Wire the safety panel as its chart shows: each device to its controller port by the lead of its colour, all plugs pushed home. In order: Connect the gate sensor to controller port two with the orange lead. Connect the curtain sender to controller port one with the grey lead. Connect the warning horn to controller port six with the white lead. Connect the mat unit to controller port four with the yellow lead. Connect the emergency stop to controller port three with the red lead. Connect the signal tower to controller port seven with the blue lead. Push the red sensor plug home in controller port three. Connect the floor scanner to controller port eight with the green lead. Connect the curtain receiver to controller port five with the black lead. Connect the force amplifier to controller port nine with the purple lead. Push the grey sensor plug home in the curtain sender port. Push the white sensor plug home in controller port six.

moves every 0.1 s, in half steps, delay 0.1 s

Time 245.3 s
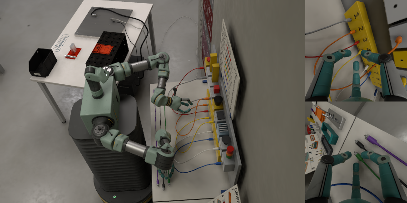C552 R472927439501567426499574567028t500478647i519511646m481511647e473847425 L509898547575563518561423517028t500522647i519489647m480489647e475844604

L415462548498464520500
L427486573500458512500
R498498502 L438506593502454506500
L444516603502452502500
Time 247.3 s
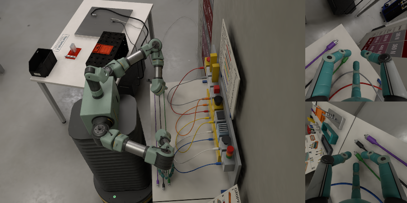C552 R472927439501567426499574567028t500478647i519511646m481511647e473847425 L468923612502567575502425567028t500522647i519489647m480489647e465840624

L500532478500490498500
hold
hold
hold
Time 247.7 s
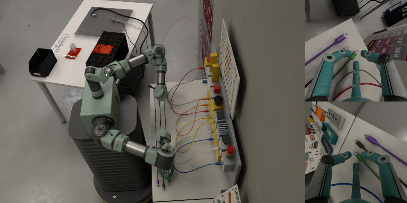C552 R472927439501567426499574567028t500478647i519511646m481511647e473847425 L468927610499566575498425566028t500522647i519489647m480489647e467844620

hold
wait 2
R514510482 L516508516
R529522469498500500500 L531518529498500502500
R531526469 L531524529
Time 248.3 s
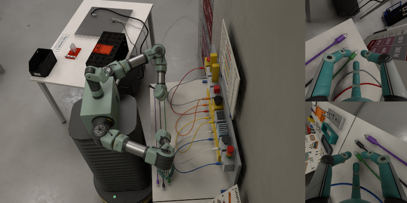C552 R473928438501567426499574567028t500478647i519511646m481511647e472849423 L470928611499567575498425567028t500522647i519489647m480489647e466845622

R520522484 L520522514
R512516496 L512516502
R510514500 L510512500
R512510500 L512510498
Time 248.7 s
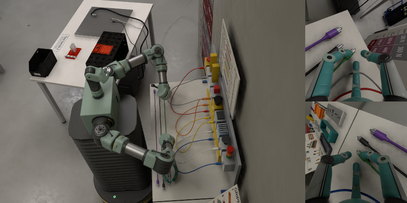C552 R478932435501566425499575566028t500478647i519511646m481511647e471852422 L474932614498567574499426567028t500522647i520489647m480489647e465849624

R512508500 L512508500i499500500
R512506500 L512508500i499499499
R510504502i500501501 L508504500
R502504504 L502504496
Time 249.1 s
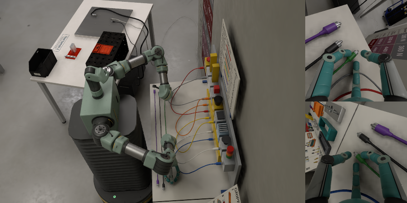C552 R480934435501567425499575567028t500478647i519511646m481511647e471854422 L477934614498567574499426567028t500522647i519489647m480489647e465850623

R494506504t500502500i498499500m503499500 L494506494m502501499
R492506504t500504499i495498498m505498498 Lt500496498i495503498m506503497
R494506502t500509497i490496496m511495496 L494504498t500491497i490506496m512505495
R496504500t500513495i485493493m515493493 Lt500487494i485507493m516507492
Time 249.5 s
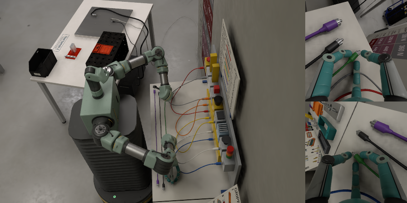C552 R480935436501567425499575567021t500481646i517508645m484508645e471855423 L476935613498567574499426567022t500520646i517491645m483492645e465851623

Lt500490496i487507494
Rt500494503i503505503m496505503 Lt500506503i503497503m496495503
Rt500495503i501504502m499504502 Lt500508504i502497502m498495503
Rt500501500i494499498m506500498 Lt500501501i494501498m505500499
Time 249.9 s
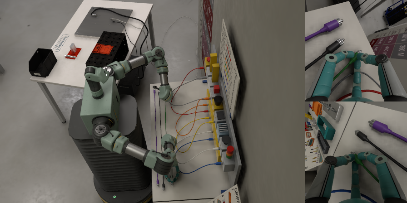C552 R480936436501567425499575566014t500486645i514506645m485505645e471855423 L476935613498567574499426567015t500514644i515493645m486494645e465851623

Rt500510496i488495494m513495494 Lt500491497i487505494m513506494
Rt500511494i485494492m516494492 Lt500489495i485507492m515507492
Rt500508496 Lt500492497
Rt500507497i486494493m514495493 Li486506493m514505493
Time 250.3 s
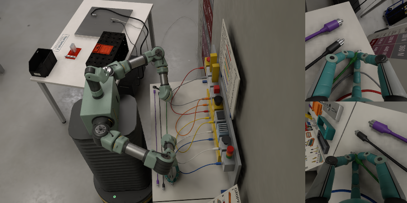C552 R480936436501567425499575567009t500490643i513505645m487504644e471855423 L476936613498567574499426567009t500510643i513494645m487496644e465851623

R498496500 L498496500t500495498
R498488500e498500496 L498488498
R498476502i485494492m514495493 L498476496i485507493m515505493
R498458506t500506497 L498458492e502476500
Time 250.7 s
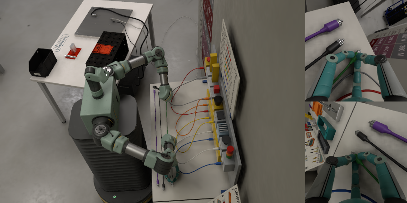C552 R480935436501566425499575566008t500491643i513505645m487504645e471855423 L476935613498567574499426567008t500509643i513494645m487496644e465850623

R498448510 L498448490t500494497i485507492
R498458508 L496458492
hold
R498494500500500500500
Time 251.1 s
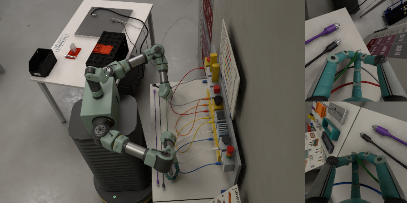C552 R480928437501567425499575567008t500492643i513505645m487504645e472848423 L476927612498567574499426567008t500509643i513495646m487497645e466845623

R498498500
hold
R496494502500498500500 L498494500
R494476506500494500500 L494476496500506500500
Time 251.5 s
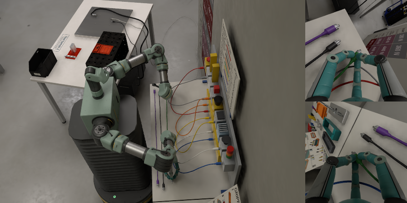C552 R480928437501567425499575567008t500492643i513505645m487504645e472848423 L476927612498567574499426567008t500509643i513495646m487497645e466845623

R492452512500488500500 L492452488500514500500
R488422520500478500500 L488420478500522500500
R487404528502470500500e502426508 L487400468500530500500
R493406532502464502500 L493396460500536500500
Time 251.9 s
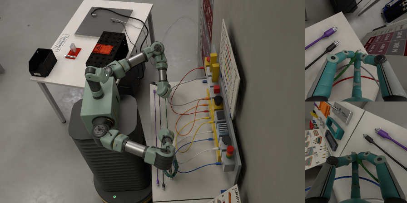C552 R479919439508567426492574566008t500492643i513505645m487504645e473838425 L475918609505567574505426567008t500509643i513495646m487497645e466835622

R503420536502460502500 L505406450498540500500e500432482
R517444538500456502500 L519422442498542502500e505450474
R527460541500454502500 L529434435498544502500e507464474
R533470541500454502500 L535438433500546502500e509468472
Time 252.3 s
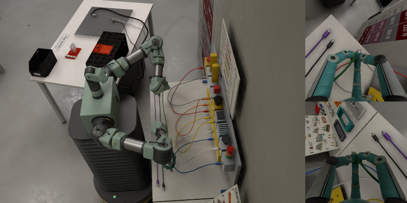C552 R480906446526568431475573563008t500492643i513505645m487504645e473830427 L477902600523568569522427565008t500509643i513495646m487497645e466823617

R535474541502454500500 L537442431500548502500
R533474539502454500500 L537440431500548500500
R533474539502452500500e492508484 L535440431498548500500
R533472541502452500500e490514478 L535440433498548500500
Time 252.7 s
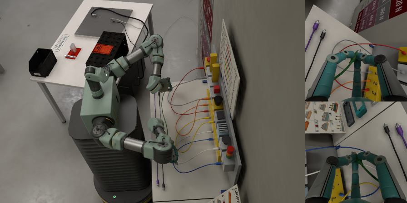C552 R488901453543569442458573554008t500492643i513505645m487504645e472831425 L485892587541569560541428556008t500509643i513495646m487497645e467818614

R535472541502452500500e487520472 L537442433498548500500
R533472541502454502500e485526466 L537442435498546500500
R535474541502452502500m515495492e481538458 L537442435498546502500
R535472541502452500500 L537440435498546502500
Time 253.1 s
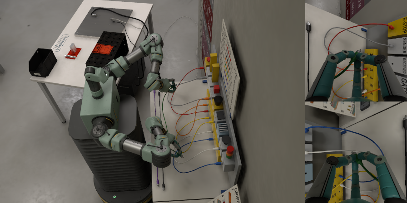C552 R495897461558570457443572540008t500492643i513505645m487504645e470834420 L492882575556570545556429542008t500509643i513495646m487497645e466818615

R535476539502452500500 L537442433498548500500
R539486535502456498500 L543450427498546498500e512550502
R547500527500458496500 L552458421498544496500e520564488
R560520517500462492500e465602459 L562472411500538494500e533574467
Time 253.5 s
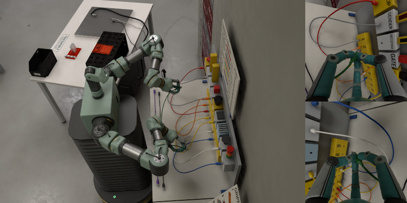C552 R502894469567570476434571524008t500492643i513505645m487504645e466845413 L500873562566571526566429526008t500509643i513495646m487497645e468825615

R568538507498466490500e459604461 L570482401502536492500e537586451
R574552501498468486500e459590467 L576490395502534490500
R576556499498470486500e463566471 L578494393500532488500
R576554503498474486500e474548483 L576502397500528488500
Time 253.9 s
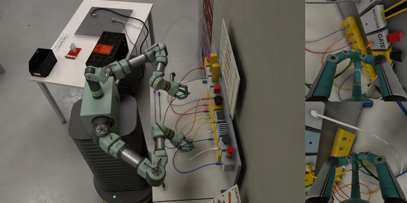C552 R515901470574566490434575509008t500492643i513505645m487504645e459860407 L514870544573568512567426510008t500509643i513495646m487497645e474839605

R574552509498478488500e488536498 L574510403500522490500
R570550521500484490500 L570522417500516492500
R563548533500490494500 L563532435
R553548545 L553538457
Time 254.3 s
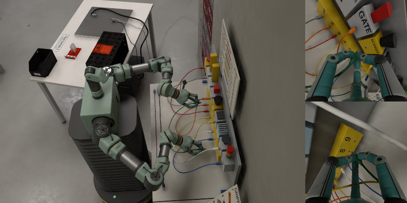C552 R529910472579561499439579501008t500492643i513505645m487504645e459866408 L527872527577564503564423501008t500509643i513495646m487497645e478853592

R543550549500498498500 L542536477
R529548543500500498500 L530530491
R519536530 L520520498
R508520516 L508510500500502498500
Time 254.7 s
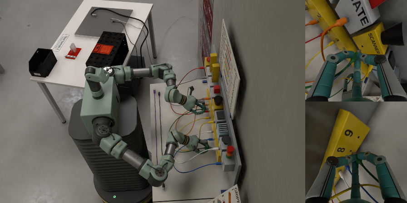C552 R537919480580560499440580500008t500492643i513505645m487504645e463872417 L536879523577564502564423501008t500509643i513495646m487497645e477859588

R502506506
hold
hold
hold
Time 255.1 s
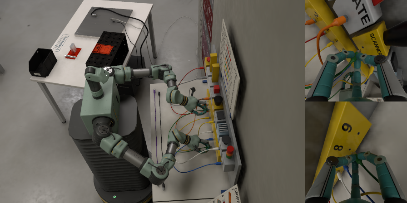C552 R538921481580560499440580500008t500492643i513505645m487504645e463872418 L536880523578563502563422500008t500509643i513495646m487497645e477859588

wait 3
L496496504
hold
hold
R498496502
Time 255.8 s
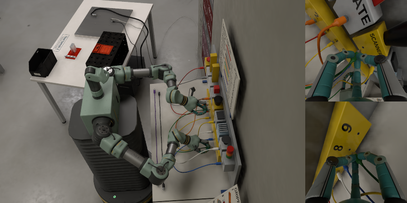C552 R538921481580560499440580500008t500492643i513505645m487504645e463872418 L536880523578563502563422500008t500509643i513495646m487497645e477859589

hold
Lt500495498
R502496502500500502500t500509495i480491488m519492489 L502496500498500502500t500491495i480509487m520507488
R512494504500500506500t500510494i479490487m520491488 L510494498498500506500t500490495i479510487m521508487
R518492506500500508500 L516494498498500508500
R518492504m521492487 L516494500m521508487
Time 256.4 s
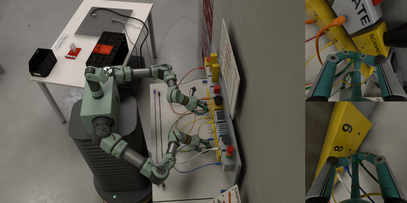C552 R540920481578562499438578500007t500492643i513505645m487503645e465871419 L538880523576565501565424501007t500508643i513495645m488497645e478858588

R514496504 L512496500
R510498502 L510496502
R508496502t500510495 L508496502
R508496500 L508498502
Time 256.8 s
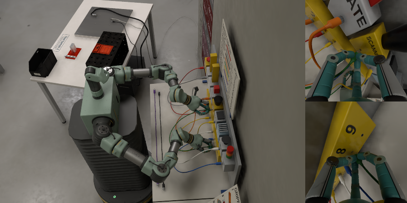C552 R542920481578563499437578500006t500493642i513505645m488504644e465870420 L540879522575566501566425501007t500508643i513495645m488497645e478858587

R510498500 L508498502
hold
Ri479490487
hold
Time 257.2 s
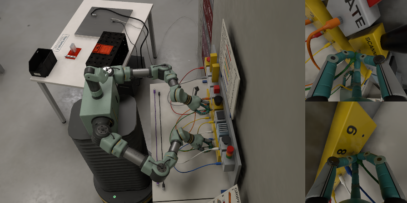C552 R542920481578563500437578500005t500494642i513505645m488504644e466870420 L541879522575566501566425501007t500507643i513494645m488497645e478858587

hold
R506500500 L504502504
R504502500
R506502500 L506504504
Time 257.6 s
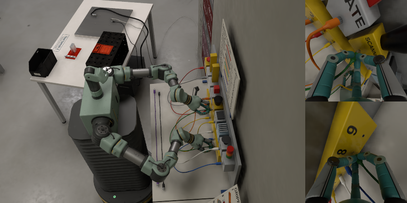C552 R543920481578563500437578500002t500497641i512502644m489503644e466870420 L541879522575566501566425501006t500507643i513494645m488497645e478858587

R504502500m520492488
Ri480494489 L506504504
Ri481495489m519493489 Li479511486m522508486
Rt500504498i481495490m518493490
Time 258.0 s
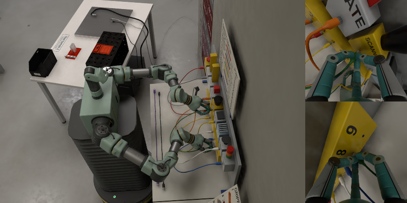C552 R543921481578563499437578500001t500497641i512501644m489503644e466870420 L541880522575566501566425501006t500507642i513494645m488496645e478858587

Rt500503498i482495490
Rt500503499i483496491m517494491
Rt500503499i484495492m516494492 L504502504t500494496i483508490m517507490
R502496500t500498501i489498495m511497495 L502500502t500498499i494503497m506502497
R500492502t500489503i499503499m501503499 L498498502t500501500i501500500m499500500
